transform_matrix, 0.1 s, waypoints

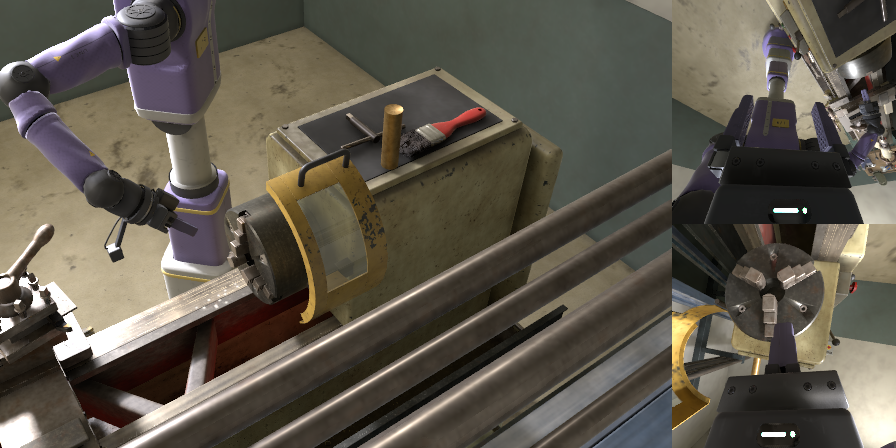R 161 -408 1206, 61 34 -72, -68 69 -26, 0. L 328 -9 1557, 0 0 -100, 0 -100 0, 68. Camera 585 -1279 2093, -13 72 -68, 98 18 1
right matrix: -0.407 -0.682 0.608 0.161 -0.646 0.685 0.337 -0.408 -0.646 -0.256 -0.719 1.206; gripper: 0.000
left matrix: 1.000 0.001 -0.001 0.328 0.001 -1.000 0.001 -0.009 -0.001 -0.001 -1.000 1.557; gripper: 0.068

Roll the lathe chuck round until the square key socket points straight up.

right matrix: -0.406 -0.683 0.608 0.197 -0.646 0.684 0.337 -0.380 -0.646 -0.256 -0.719 1.194
left matrix: 1.000 0.001 0.000 0.328 0.001 -1.000 0.000 -0.009 0.000 0.000 -1.000 1.557
